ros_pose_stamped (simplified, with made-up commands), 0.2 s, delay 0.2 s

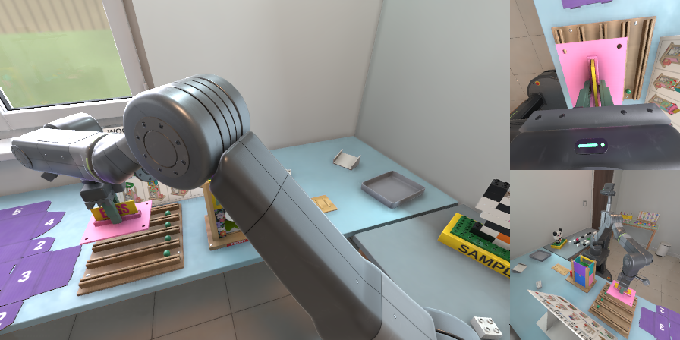R 542 468 897, -1 0 -100, 100 -1 -1, 15. Base. Camera 21 242 1303, 81 -22 -54, -29 -96 -3
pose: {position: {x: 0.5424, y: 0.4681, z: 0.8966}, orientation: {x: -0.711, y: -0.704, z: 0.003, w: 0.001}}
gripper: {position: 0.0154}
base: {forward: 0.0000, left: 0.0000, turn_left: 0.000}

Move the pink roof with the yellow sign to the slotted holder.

pose: {position: {x: 0.5430, y: 0.5291, z: 0.8294}, orientation: {x: -0.711, y: -0.704, z: 0.001, w: 0.002}}
gripper: {position: 0.0000}
base: {forward: -0.0002, left: 0.0002, turn_left: 0.000}
